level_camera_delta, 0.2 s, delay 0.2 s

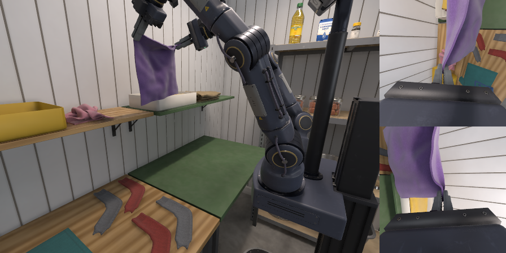R -51 -130 858, -87 37 31, -35 -93 13, 4. L -182 -133 678, -58 72 39, 58 70 -42, 3. Base. Camera 585, 0 27 96, 100 -1 0

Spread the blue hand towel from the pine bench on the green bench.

R504501506500500500499 L504500506500500500499 B500507500
